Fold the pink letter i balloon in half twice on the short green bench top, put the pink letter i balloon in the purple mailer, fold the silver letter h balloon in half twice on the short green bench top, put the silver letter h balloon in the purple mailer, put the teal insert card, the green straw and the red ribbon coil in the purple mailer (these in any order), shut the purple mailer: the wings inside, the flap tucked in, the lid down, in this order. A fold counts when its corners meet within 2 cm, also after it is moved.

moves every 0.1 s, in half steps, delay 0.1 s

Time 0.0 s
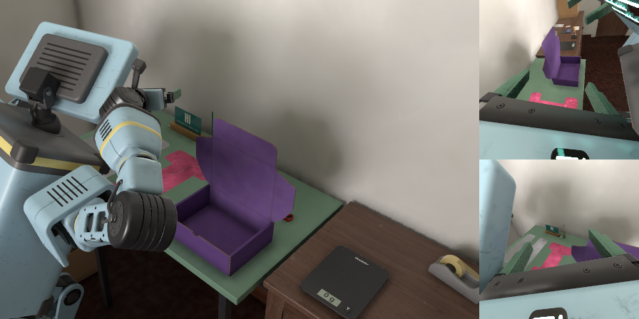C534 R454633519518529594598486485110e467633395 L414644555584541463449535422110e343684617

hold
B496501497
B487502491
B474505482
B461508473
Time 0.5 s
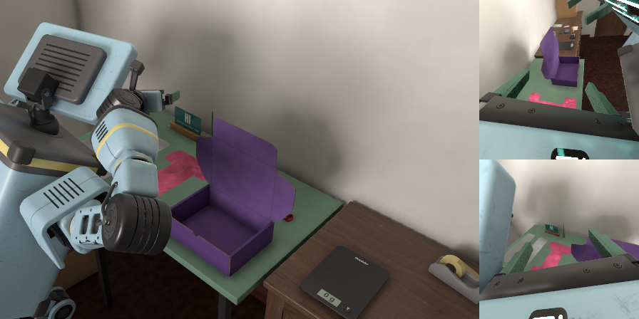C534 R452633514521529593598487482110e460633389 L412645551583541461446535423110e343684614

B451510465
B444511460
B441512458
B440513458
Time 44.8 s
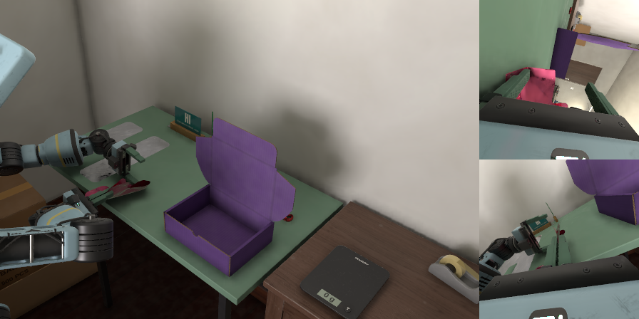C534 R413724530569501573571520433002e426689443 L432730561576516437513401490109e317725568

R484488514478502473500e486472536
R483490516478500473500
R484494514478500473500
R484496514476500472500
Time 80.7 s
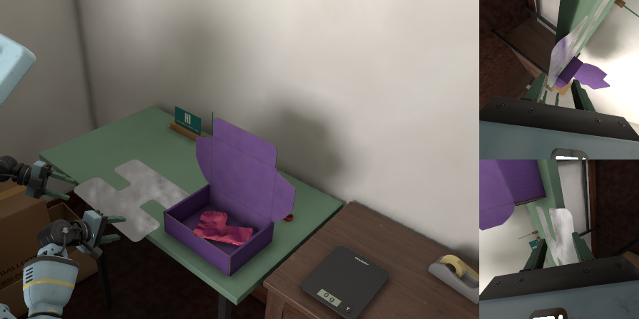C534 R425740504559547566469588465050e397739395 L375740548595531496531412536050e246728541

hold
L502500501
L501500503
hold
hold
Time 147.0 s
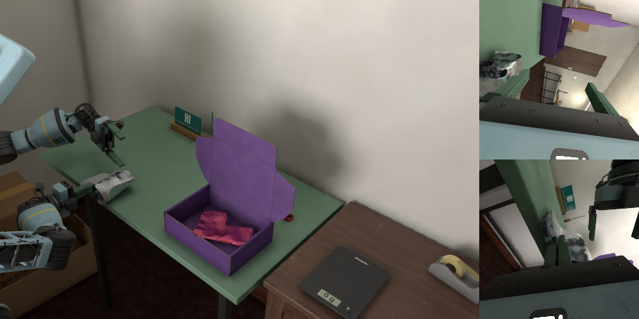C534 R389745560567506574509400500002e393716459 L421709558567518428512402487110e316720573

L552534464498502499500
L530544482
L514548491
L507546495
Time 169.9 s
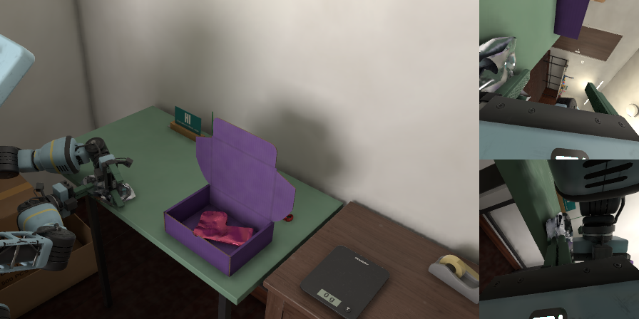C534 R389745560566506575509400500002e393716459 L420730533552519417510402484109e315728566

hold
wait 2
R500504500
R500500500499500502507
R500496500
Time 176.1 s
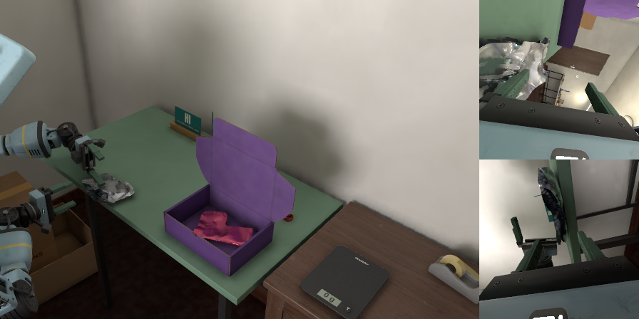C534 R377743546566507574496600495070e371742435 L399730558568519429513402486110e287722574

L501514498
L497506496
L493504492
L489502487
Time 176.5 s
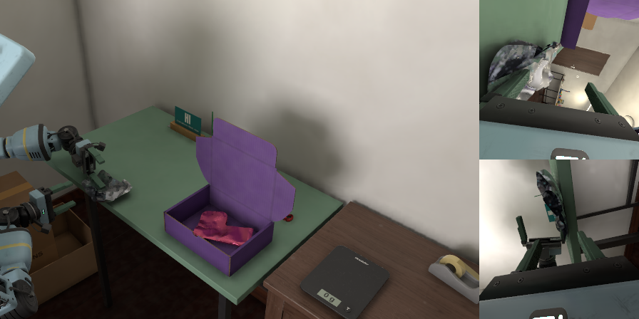C534 R377743546566507574496600495070e371742435 L399731558568519429513402486109e287723574

L484502483
L486500484
L490500488
L496496495504500505500
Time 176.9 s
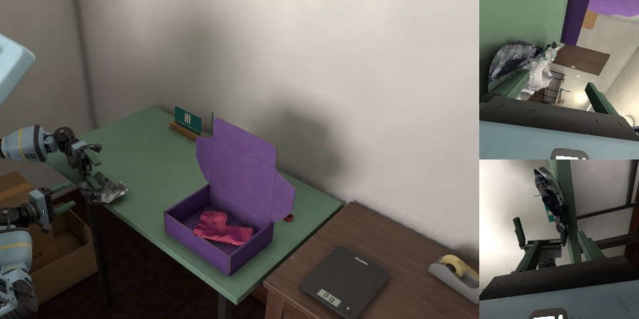C534 R377743546566507574496600495070e371742435 L396731555568519429513402486110e283723574

L498492499508498511500
L499486502516498517500
L499480502522498523500
L500478504523496525500
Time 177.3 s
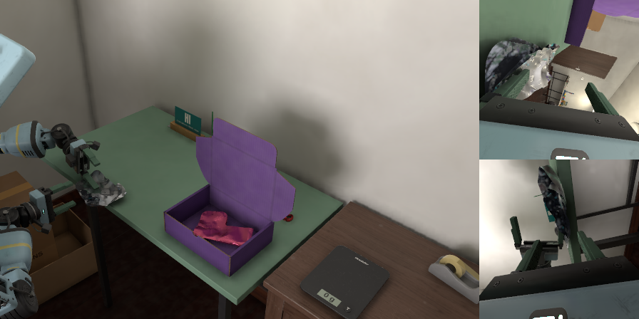C534 R377743546566507574496600495070e371742435 L396729554566532432523405478110e283715580

L499478506523496525500
L498480508525496526500
L499480511524496528500
L498482517522496527500
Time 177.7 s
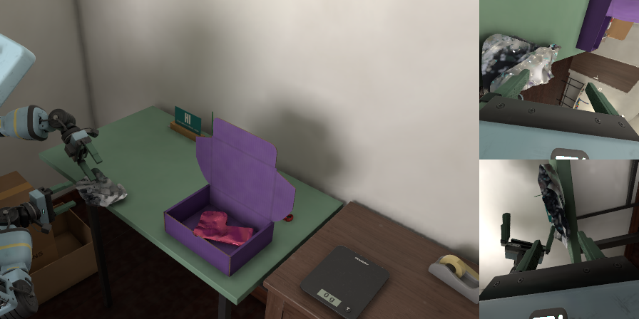C534 R377743546566507574496600495070e371742435 L395724556558559444544419461110e287704587

L498484521523496525500
L497486523525496526500
L498488526525496526500
L499488529524496528500
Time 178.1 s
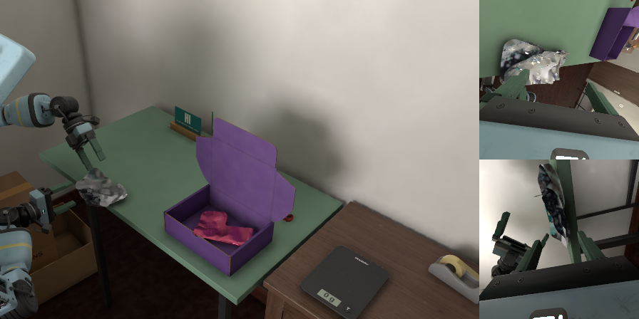C534 R377743546567507574496600495070e371742435 L395721562546578458560438449110e294698590

L500488530524496528500
L499488529523496525500
L498488526521496525500
L498490521517496520500
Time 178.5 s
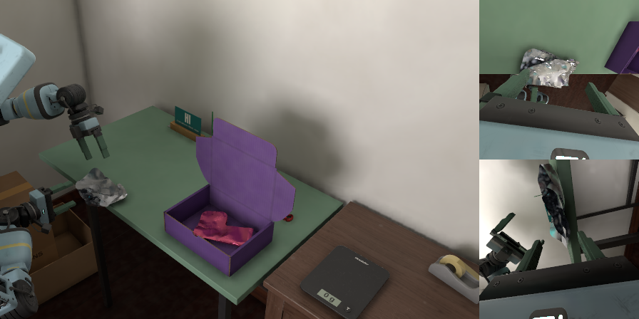C534 R377743546567507574496600495070e371742435 L394718568530592475572461443110e305694591

L499494515513498514500
hold
L499498502
hold
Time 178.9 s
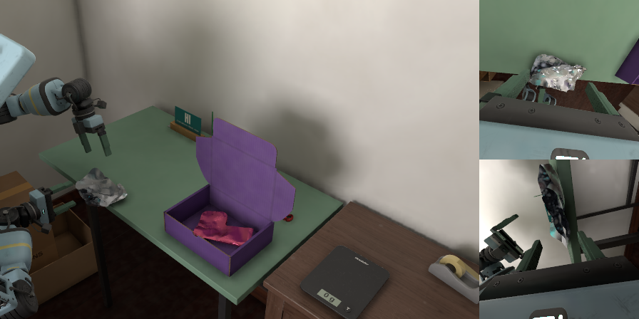C534 R377743546566507574496600495070e371742435 L394717570525595481574469441110e308692591

L500500500
R499502502500500500497
R495504509500496500500
R490506520501490498497
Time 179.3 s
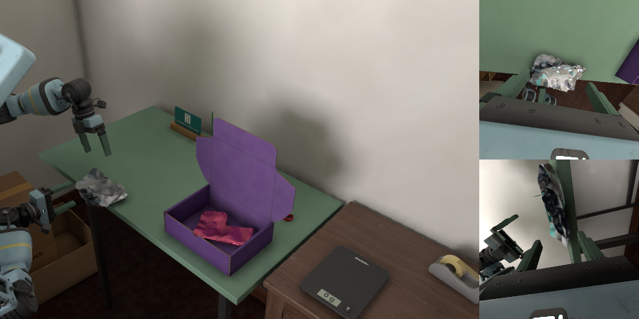C534 R377744547566507575496600495067e371742435 L394717570525595480574469441110e308692591

R484510535504482497500
R481512542504478497497
R482510535501482498500
R486508527501486498497
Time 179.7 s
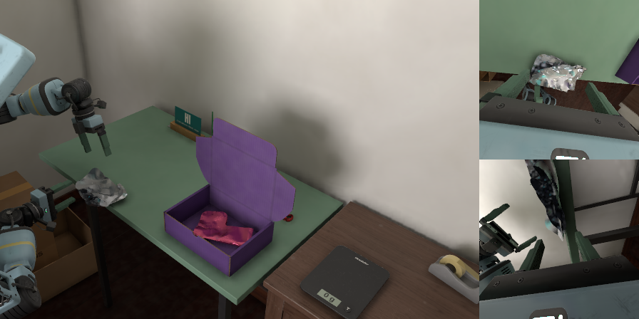C534 R374745554556504583498600497061e373740438 L394717570525595480574469441110e308692591

R493504514
R498502504500498500497
R500500500
R500500500500500500497
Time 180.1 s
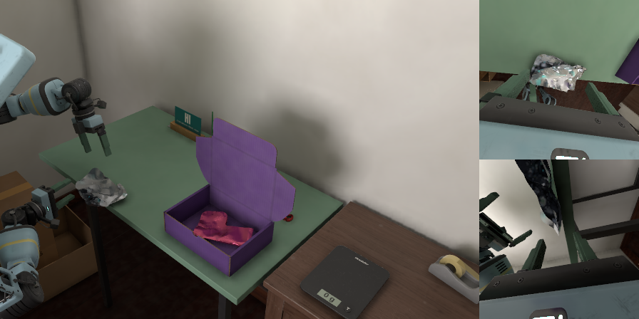C534 R372746556552503585499600497055e374740439 L394717570525595480574468441110e308692591

hold
R500500500500500500497
hold
R500500500500500500497
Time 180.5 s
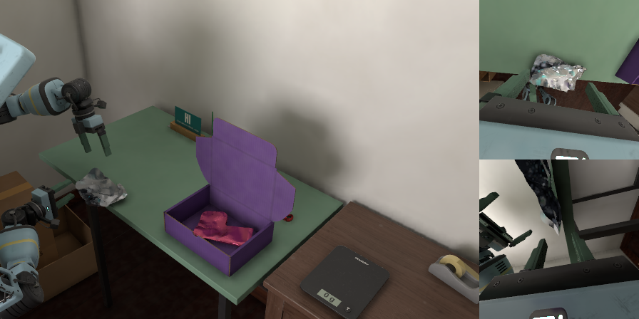C534 R372746556552503585499600497049e374740439 L394717570525595480574468441110e308692591

hold
R500500500500500500497
R504500505
R511500510500500500497
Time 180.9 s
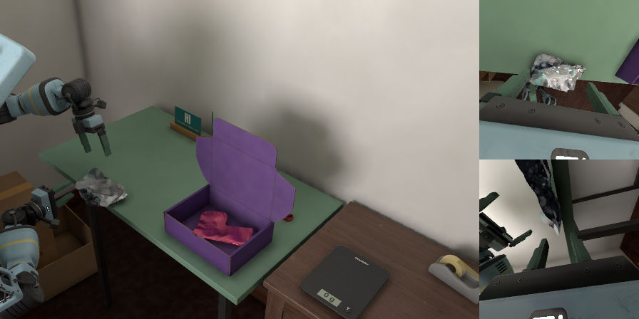C534 R372746557552503585499600497043e374739439 L394717570525595480574468441110e308692591

R518502518
R522502523
R520502522e510488519
R516500517
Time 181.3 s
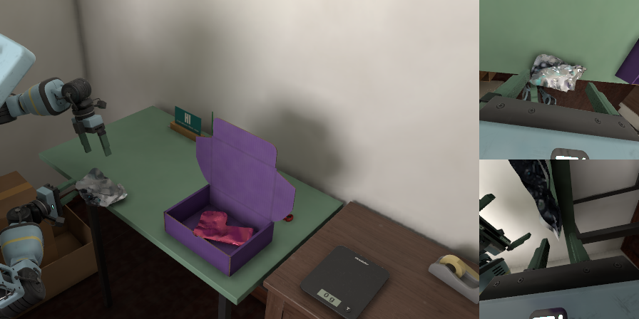C534 R376746561553503585499600497040e375737443 L394717570525595480574469441110e308692591

R509502509
hold
R500500500
R500500500500500500497
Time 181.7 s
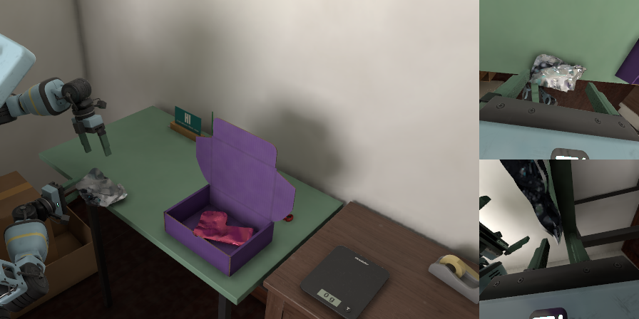C534 R378747562552503585499600497040e376737444 L394717570525595480574468441110e308692591

hold
R500500500500500500497
hold
R500500500500500500497
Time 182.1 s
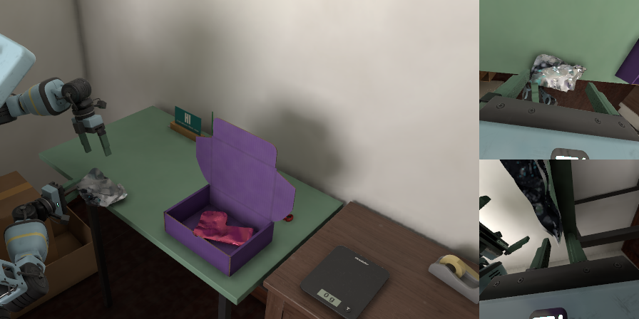C534 R378747562552503585499600497035e376737444 L394717570525595480574468441110e308692591

hold
R500500500500500500497
hold
R500500500500500500497
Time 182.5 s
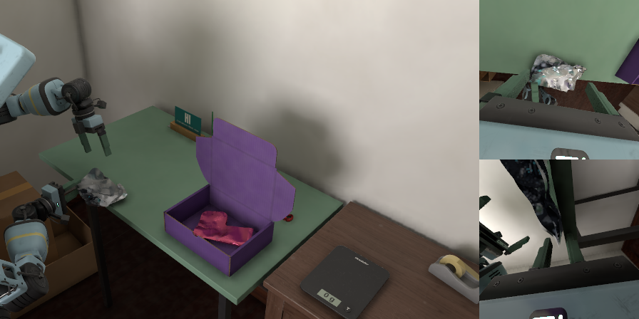C534 R378747562552503585499600497029e376737444 L394717570525595480574468441110e308692591

hold
R500500500500500500497
hold
R500500500500500500497
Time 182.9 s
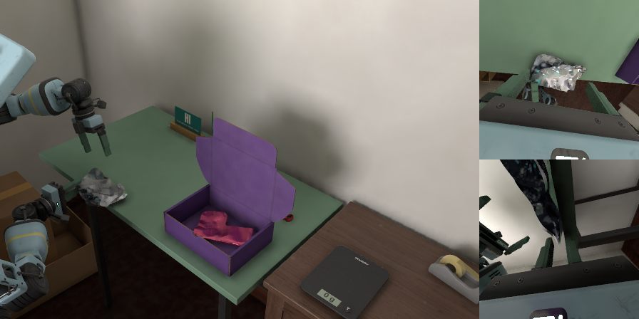C534 R378747562552503585499600497023e376737444 L394717570525595480574468441110e308692591

hold
R500500500500500500497
hold
R500500500500500500497
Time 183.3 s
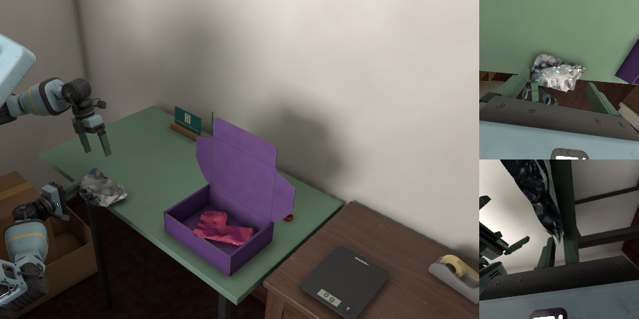C534 R378747562552503585499600497017e376737444 L394717570525595480574468441110e308692591

hold
R500500500500500500497
hold
R500500500500500500497
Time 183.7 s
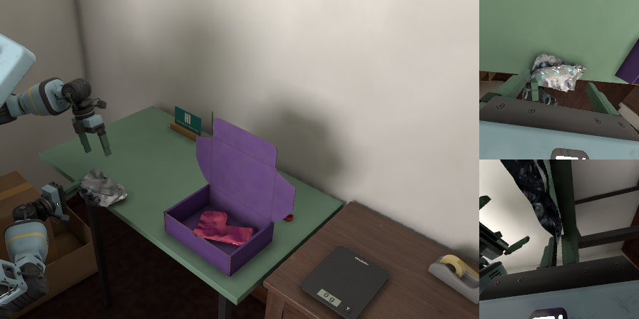C534 R378747562552503585499600497011e376737444 L394717570525595480574468441110e308692591

hold
R500500500500500500497
hold
hold
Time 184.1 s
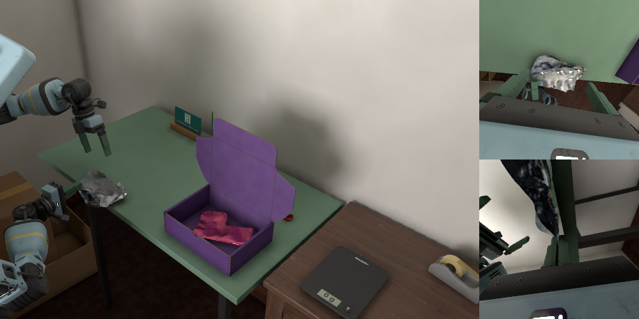C534 R378747562552503585499600497002e376737444 L394717570525595480574468441110e308692591

hold
hold
R500500500500500500507
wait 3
R501494498503500504500
R501486498507500508500
R501478498510500512500
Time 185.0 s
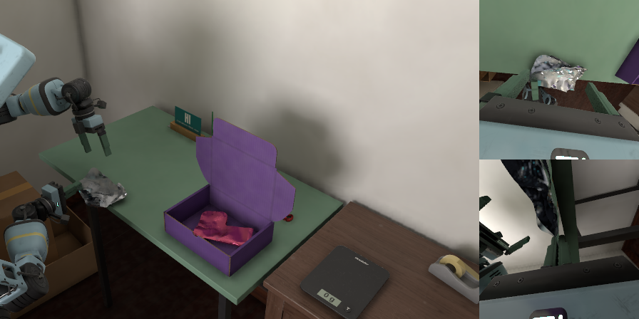C534 R378745562552503585496600500002e376737443 L394717570525595480574468441110e308692591

R502470496514500516500
R503464495517500520500
R505462494518500521500
R506462492518500521500
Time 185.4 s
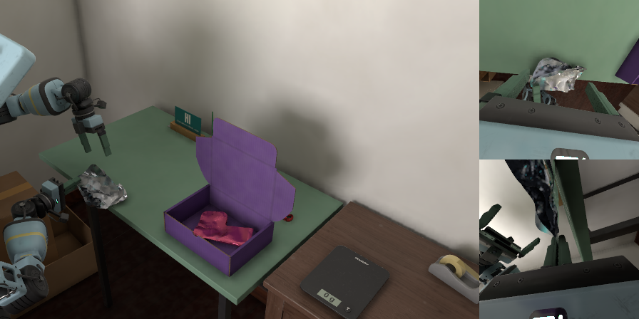C534 R378739561552500585484598510002e376738442 L394717570525595480574468441110e308692591

R507466490518500518500
R506474492513500514500
R505482496509500509500
R503490499506500505500
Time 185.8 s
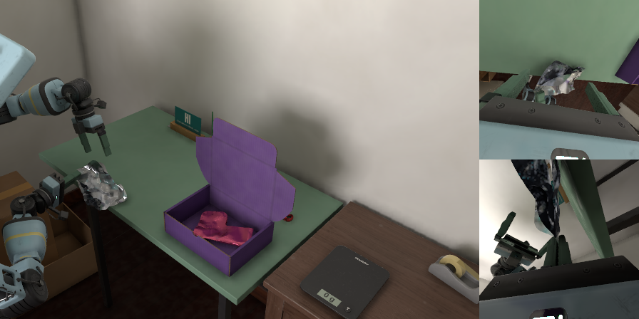C534 R380732560552497585471593521002e376739440 L394717570525595480574468441110e308692591

hold
hold
hold
L498500504496502495500
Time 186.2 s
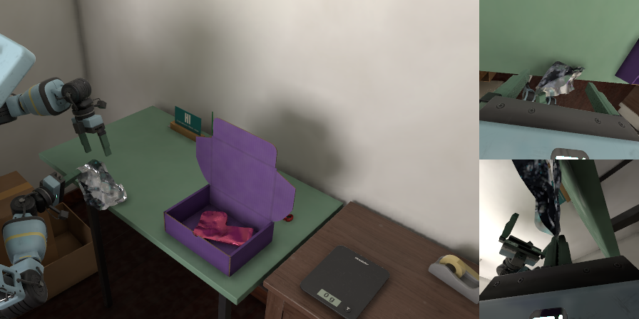C534 R380732560553496585470593523002e376739440 L394717570525595480574468441110e308692591

L494502508491506491500
L487502516483508485500
R501498498 L484500521478510477500
R505490496503500506500e510498498 L484502523477510475500
